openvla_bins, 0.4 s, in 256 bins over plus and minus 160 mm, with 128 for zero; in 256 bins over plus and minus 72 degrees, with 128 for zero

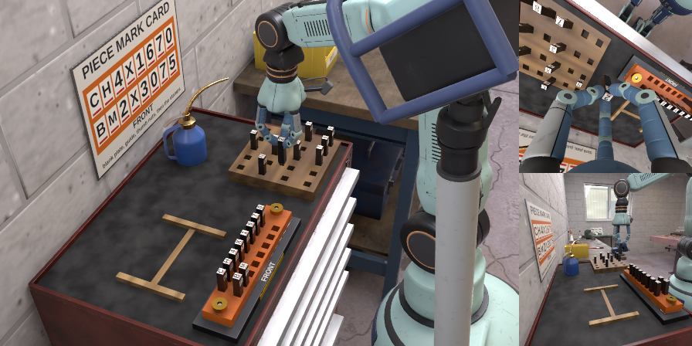R 47 -72 1276, 2 77 64, -40 59 -70, 10, tips 0 -10 146, 13 7 146, -12 6 146. Base. Camera 933, -2 -77 -64

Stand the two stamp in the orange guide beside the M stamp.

108 176 71 127 128 129 0 128 128 128 128 128 128 129 128 127 128 128 128
